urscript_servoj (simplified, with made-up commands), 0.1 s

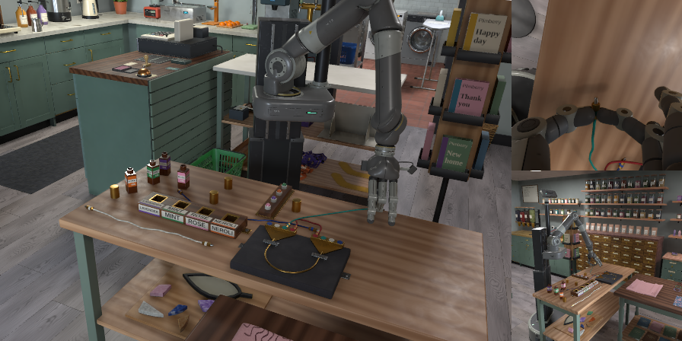R joints -58 43 -22 120 15 14 32, 477 271 48, 23 -4 -97, 96 -17 24, 2, tips 0 -15 158, 30 95 177, 0 10 160, -30 94 176. Torso joints 858. Base. Camera 1697 -201 746, -90 6 -42, 5 100 5
servoj([-1.0067, 0.7471, -0.3764, 2.0887, 0.2609, 0.2369, 0.5550])
rq_move(252)
set_thumb([0.000, -0.015, 0.158])
set_index([0.030, 0.095, 0.177])
set_middle([0.000, 0.010, 0.160])
set_ring([-0.030, 0.094, 0.176])
set_torso([0.858])
set_base([0.000, 0.000, 0.0000])

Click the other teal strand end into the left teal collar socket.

servoj([-1.1913, 0.8094, -0.5436, 2.0893, 0.3387, 0.2539, 0.7478])
rq_move(255)
set_thumb([0.000, 0.000, 0.148])
set_index([0.030, 0.094, 0.177])
set_middle([0.000, -0.015, 0.142])
